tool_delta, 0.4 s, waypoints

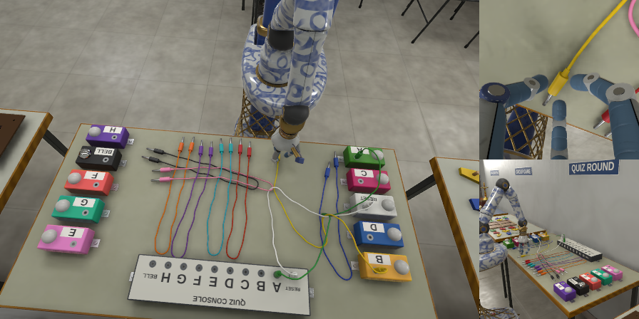R 173 802 478, 1 100 5, -99 0 10, 30, tips 0 -23 147, 20 12 147, -20 12 147. Base. Camera 844, 3 87 49, 100 -3 0

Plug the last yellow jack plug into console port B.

R488508519500499500499t500500500i500500500m499500500 B500500500
